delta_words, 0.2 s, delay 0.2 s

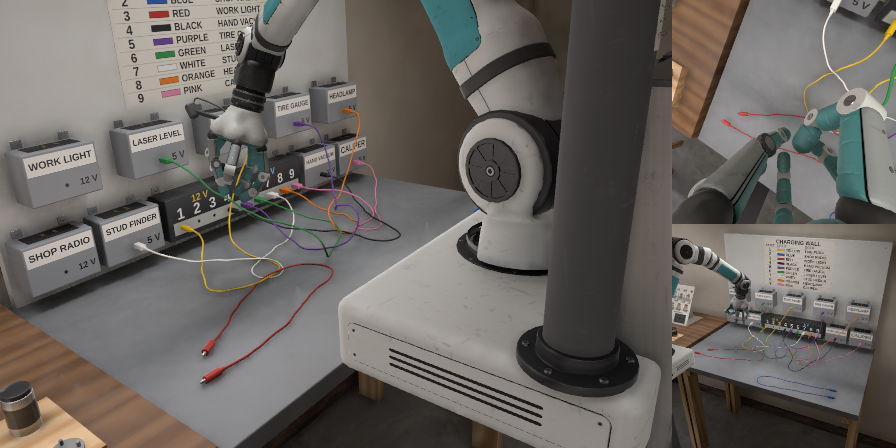R -216 303 989, -33 93 -15, 85 36 38, 33, tips 0 0 146, 25 -8 108, 21 29 146, -22 30 146, -25 -8 109. Base. Camera 526, -2 36 93, 100 5 0

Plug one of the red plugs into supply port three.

R left 6 down 30 near 48 tipnear 4 ccw 17 tipleft 1 open 1t500500500i500500500m500500500r500500500l500500501 B500500500
